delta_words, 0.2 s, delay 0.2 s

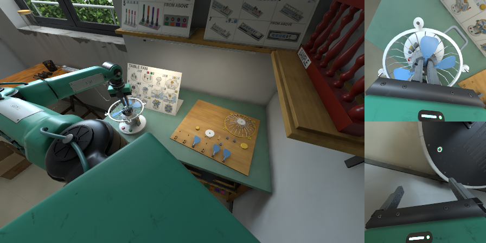R 120 1037 -390, -1 100 1, -8 -1 100, 110. L -339 519 600, 0 100 -1, 98 0 20, 11. Base. Head 46 49. Camera 1472, 0 75 66, 100 0 0

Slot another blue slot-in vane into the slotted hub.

R right 0 tipaway 0 L right 59 up 29 near 29 cw 6 B500500500 E499500
